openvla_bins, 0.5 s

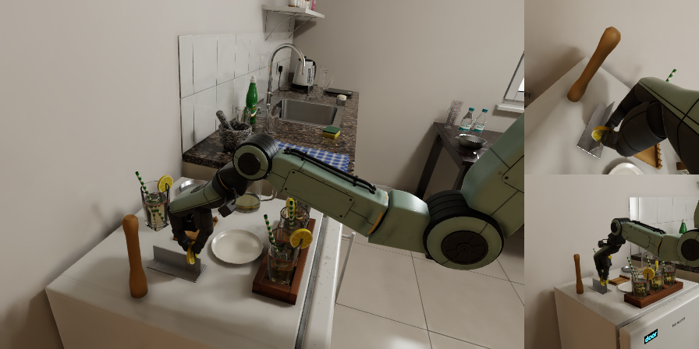R -152 153 661, -9 89 45, -94 -22 25, 0, tips 19 45 148, 22 66 151, 8 53 77, -13 51 69. Camera 527, 9 -89 -45

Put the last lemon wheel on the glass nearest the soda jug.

151 86 135 128 131 130 0 128 125 129 128 131 129 128 128 130 128 128 130
